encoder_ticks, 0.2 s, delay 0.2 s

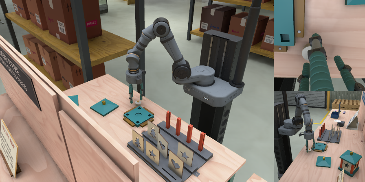R joints 22 22 20 127 -10 39 -102, 411 -257 46, -1 0 -100, 74 -67 -1, 66. Torso joints 730. Base. Camera 1196 726 914, -53 -65 -54, -76 64 -3
2300,2295,2270,3492,1931,2495,888,66,730,0,0,2048

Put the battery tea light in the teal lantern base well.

2262,2333,2253,3540,1945,2458,1040,66,730,0,0,2048
